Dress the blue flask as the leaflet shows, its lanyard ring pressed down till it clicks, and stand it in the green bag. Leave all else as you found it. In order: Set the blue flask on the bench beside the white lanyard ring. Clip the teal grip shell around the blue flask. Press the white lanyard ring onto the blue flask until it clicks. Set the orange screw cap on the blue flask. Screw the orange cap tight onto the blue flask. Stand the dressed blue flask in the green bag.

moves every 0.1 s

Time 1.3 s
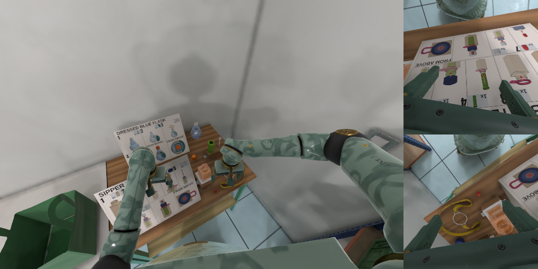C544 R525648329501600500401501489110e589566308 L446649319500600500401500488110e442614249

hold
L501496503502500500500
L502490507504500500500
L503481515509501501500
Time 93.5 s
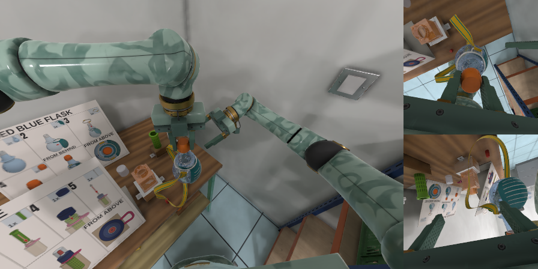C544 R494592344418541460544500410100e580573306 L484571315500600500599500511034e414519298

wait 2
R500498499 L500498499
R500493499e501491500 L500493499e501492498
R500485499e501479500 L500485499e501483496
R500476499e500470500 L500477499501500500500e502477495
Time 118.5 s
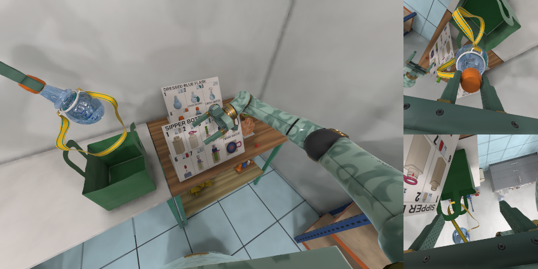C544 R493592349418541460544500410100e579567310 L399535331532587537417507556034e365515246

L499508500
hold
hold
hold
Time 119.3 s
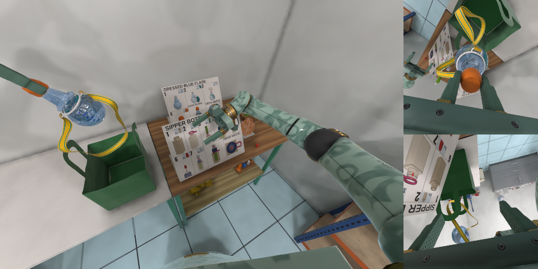C544 R493592349418541460544500410100e579567311 L399536331532587538417506556034e364516246

hold
hold
hold
hold
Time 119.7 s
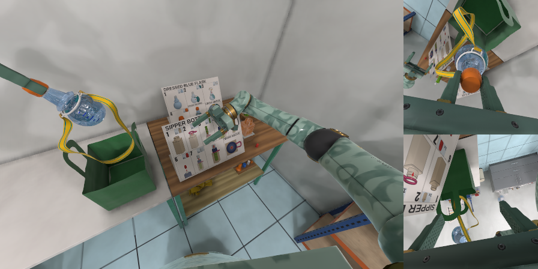C544 R493592349418541460544500410100e579567311 L399536331532587538417506556034e364516246

hold
hold
hold
hold
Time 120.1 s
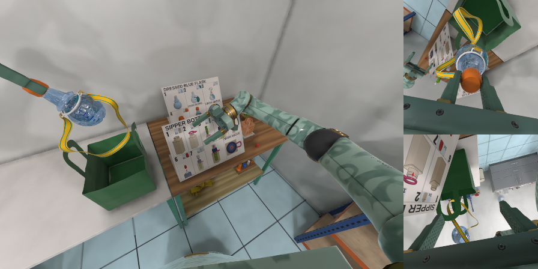C544 R493592349418541460544500410100e579567311 L399536331532587538417506556034e364516246

hold
hold
hold
hold
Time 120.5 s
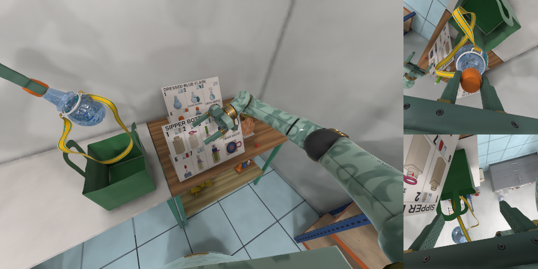C544 R493592349418541460544500410100e579567311 L399536331532587538417506556034e364516246

hold
hold
hold
hold
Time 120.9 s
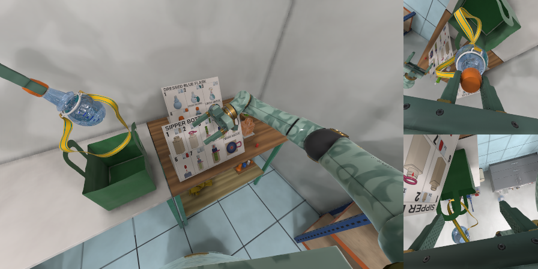C544 R493592349418541460544500410100e579567311 L399536331532587538417506556034e364516246

hold
hold
hold
hold
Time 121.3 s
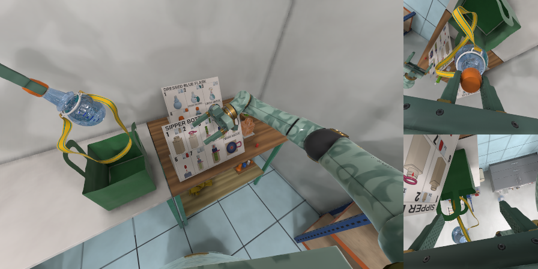C544 R493592349418541460544500410100e579567311 L399536331532587538417506556034e364516246

hold
hold
hold
hold
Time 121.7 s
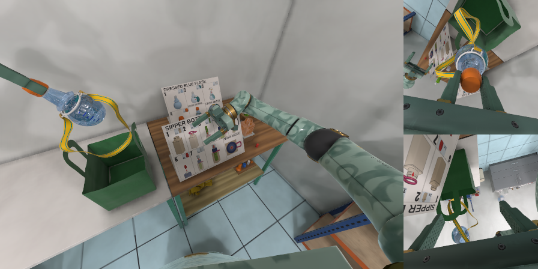C544 R493592349418541460544500410100e579567311 L399536331532587538417506556034e364516246

hold
hold
hold
hold
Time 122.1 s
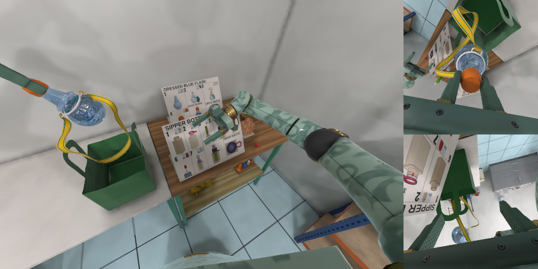C544 R493592349418541460544500410100e579567311 L399536331532587538417506556034e364516246

hold
hold
hold
hold
